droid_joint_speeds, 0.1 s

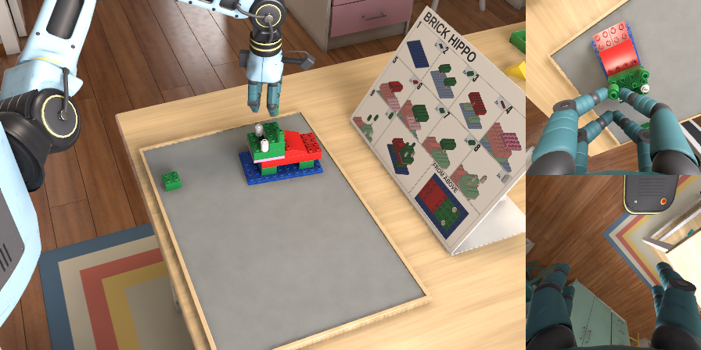R joints -14 133 28 98 132 -92 -66, 412 -322 347, 0 0 -100, 0 100 0, 112, tips 19 -66 131, 19 66 131, -19 66 131, -19 -66 131. L joints 27 121 -55 92 -62 69 -105, 265 628 145, -1 0 -100, 18 -98 0, 9, tips 19 12 130, 19 -13 130, -19 -6 130, -19 4 130. Torso joints 580. Base. Camera 584 -305 913, -23 68 -70, 94 33 0

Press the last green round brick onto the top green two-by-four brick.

[0.01, -0.01, 0.00, 0.00, 0.00, 0.00, 0.00, 0.00, 0.000, 0.000, 0.000, 0.000, 0.000, 0.000, 0.000, 0.000, 0.000, 0.000, 0.000, 0.000, 0.00, -0.04, -0.05, 0.00, -0.03, -0.07, 0.01, 1.00, 0.000, 0.000, 0.000, 0.000, 0.000, 0.000, 0.000, 0.000, 0.000, 0.000, 0.000, 0.000, 0.001, 0.000, 0.000, 0.00]
